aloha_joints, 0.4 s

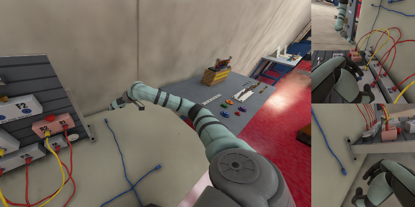R joints 57 56 -38 96 91 -61 -36, 616 -182 116, 56 -7 -82, 13 99 0, 12, tips 14 22 90, 14 58 92, 5 36 62. L joints 10 80 24 124 123 -78 -35, 442 334 236, 56 11 -82, -17 99 1, 13, tips 15 -22 91, 14 -57 92, 6 -37 62. Torso joints 201. Base. Head -38 31. Camera 158 -55 532, 58 -52 -63, -60 -79 11
[0.166, 1.399, 0.420, 2.157, 2.141, -1.369, -0.611, 0.16, 0.015, -0.022, 0.091, 0.014, -0.057, 0.092, 0.006, -0.037, 0.062, 1.002, 0.983, -0.664, 1.684, 1.583, -1.058, -0.625, 0.15, 0.014, 0.022, 0.090, 0.014, 0.058, 0.092, 0.005, 0.036, 0.062, 0.201, 0.000, 0.000, 0.000, -0.656, 0.541]

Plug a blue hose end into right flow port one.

[0.164, 1.398, 0.423, 2.158, 2.141, -1.370, -0.610, 0.15, 0.015, -0.022, 0.091, 0.014, -0.057, 0.092, 0.006, -0.037, 0.061, 1.060, 0.737, -0.732, 1.392, 1.548, -0.993, -0.863, 0.15, 0.015, 0.022, 0.090, 0.014, 0.058, 0.092, 0.005, 0.036, 0.062, 0.201, 0.000, 0.000, 0.000, -0.656, 0.541]
